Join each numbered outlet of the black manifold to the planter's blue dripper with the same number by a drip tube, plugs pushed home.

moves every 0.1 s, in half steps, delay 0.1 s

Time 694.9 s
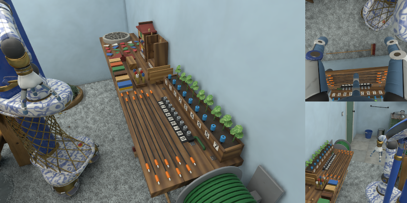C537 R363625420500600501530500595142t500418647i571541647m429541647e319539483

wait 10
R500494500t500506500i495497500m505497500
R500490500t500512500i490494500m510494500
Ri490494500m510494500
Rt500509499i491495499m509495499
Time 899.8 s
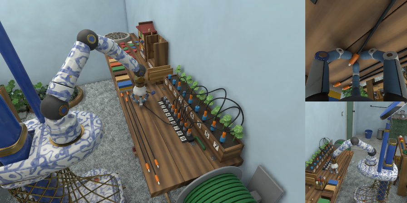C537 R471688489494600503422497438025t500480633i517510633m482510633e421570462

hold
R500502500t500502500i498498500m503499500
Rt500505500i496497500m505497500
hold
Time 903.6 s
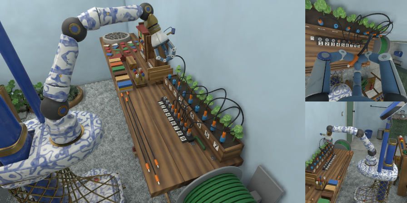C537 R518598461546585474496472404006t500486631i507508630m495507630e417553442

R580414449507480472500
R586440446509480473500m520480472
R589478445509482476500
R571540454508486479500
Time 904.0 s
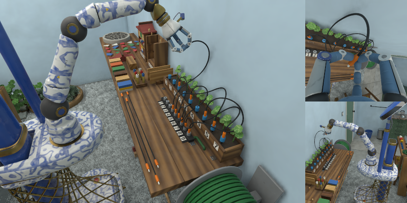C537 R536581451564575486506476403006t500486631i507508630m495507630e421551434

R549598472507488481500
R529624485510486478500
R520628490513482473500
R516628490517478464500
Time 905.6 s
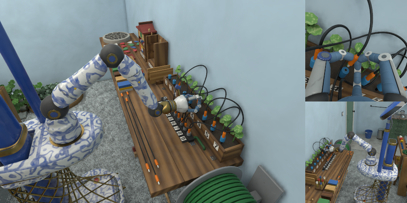C537 R556647442594504533533496406006t500486631i507508630m495507630e455575425

Rt500525480i475481469m524481469
hold
R499504502501500498500
R497508501499500497500
R498512499
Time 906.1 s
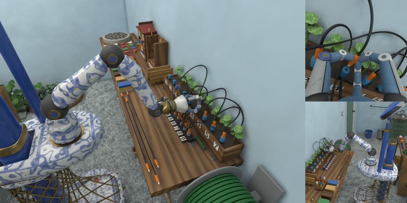C537 R555648443594504533533496406006t500486632i507508631m496508631e455576425

R496512498499502497500
R498512499
R502512501499500497500
R507510499
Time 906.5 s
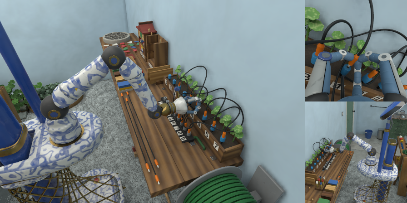C537 R555650442595503533533495406006t500486632i507508631m496508631e457578426

R504508500
R500508500
R497510501
R500512500
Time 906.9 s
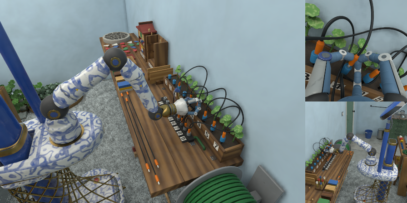C537 R556652442594502533533494406006t500486632i507508631m496508631e458579426

hold
hold
hold
R502510501
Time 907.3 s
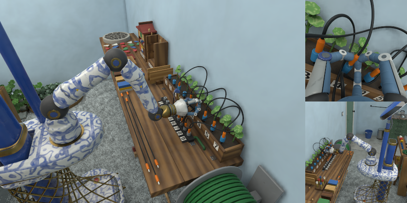C537 R556653442594502533533494406006t500486632i508508631m496508631e458580426

R502514501
R500518500
R500522500
R502524501
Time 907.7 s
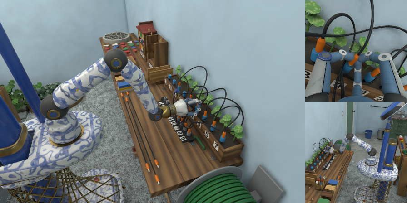C537 R555653442594502533533494406006t500486632i508508631m497508631e459581426

R502528501
R502526501
R502528501
R502528501
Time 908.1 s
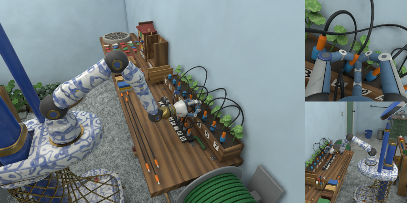C537 R555655442594502533533495406006t500486632i508508631m497508631e459582426

hold
hold
R502514501e500506509
R502502501
R502500501
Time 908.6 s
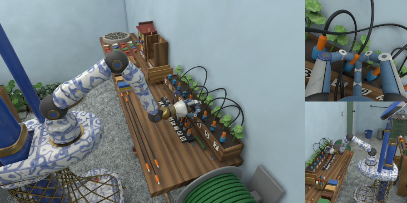C537 R555655442594502533533495406006t500486632i508508631m497507631e459582426

R502500501
hold
hold
R502498501
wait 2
Rt500523482i476483472m521484472
R502500501t500511491i488490487m508492487
Rt500496499i506500499m491502499
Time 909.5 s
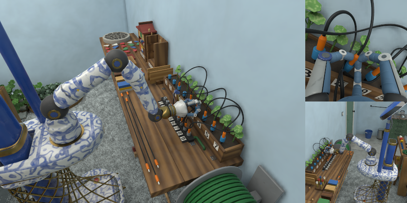C537 R555654442594503533533494406006t500486632i508508631m497508631e459581426

Rt500490501i513504502m484506502
Rt500489501i515505502m482507502
Rt500491501i514505502m483506503
Rt500497501i505502501m485503502
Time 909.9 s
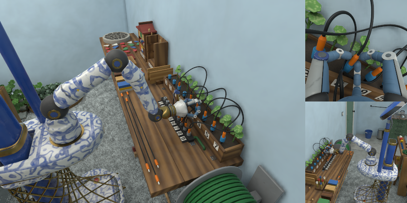C537 R555654443594502533533494406024t500478632i517510632m487512631e459581426

R501504498t500501500m487502502
R492504494i498499500m488501502
R478500490m488500502
R461490484
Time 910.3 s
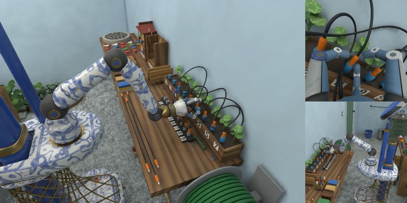C537 R555653442594503533533494406034t500475633i522513633m479514632e458580426

R445476480m493499502
R438450477m497499502
R436424476m504499500
R434406475500500500500m508499499e423412481
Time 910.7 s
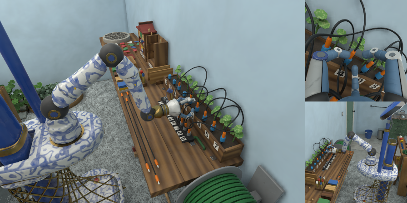C537 R544648439594503533533494406038t500476633i521512633m470513634e453572424

R436402476494500504500m508499499e405406477
R443422479475500510500
R449448482457500519500
R450468480449498522500
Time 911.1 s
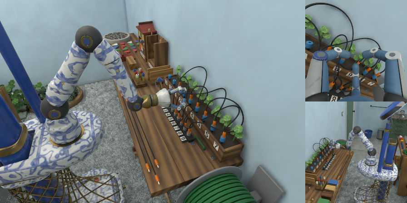C537 R531630434594508532533488406033t500476633i521512633m478512633e435554419

R447478477449498522500
R449486467449498524500
R451494459446496525500t500501500i498499500m503499500
R459500447446496525500t500504500i496498500m504498500
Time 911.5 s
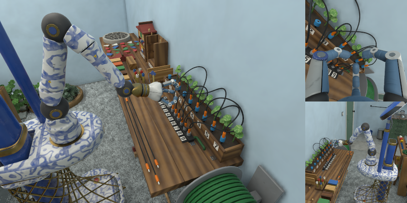C537 R520626429590534526539460417032t500476633i521512633m479512633e413542412

R464506441448496526500
R469510434450494529500t500502499i496498498m504498498
R475514428451494532500t500507495i489493492m512493492
R477518423452494535500t500500499i498499499m503499498
